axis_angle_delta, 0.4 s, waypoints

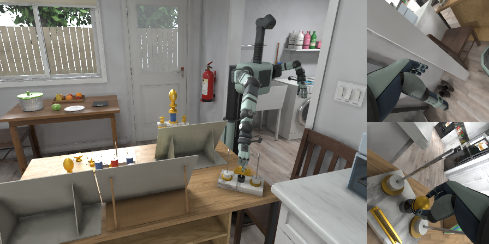R 504 -657 889, -10 -8 -99, 69 -72 -1, 18, tips 13 18 104, 13 60 105, 5 38 53, -9 36 47. L 218 400 1048, 0 1 -100, -77 64 0, 81, tips 13 10 103, 18 -89 104, 3 -90 105, -11 -90 102. Base. Camera 1140 -1521 1507, -74 57 -34, 61 79 1

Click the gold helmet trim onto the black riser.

right position: -0.2 -0.1 -1.1; rotation: 0.34 -0.73 -0.59 0.8; gripper: 0.3; thumb: 0.3 3.4 -1.3; index: 0.5 -3.2 -1.4; middle: 0.0 0.0 0.1; ring: 0.0 0.0 0.0
left position: 0.0 0.0 0.0
base: 0.0 0.0 0.0
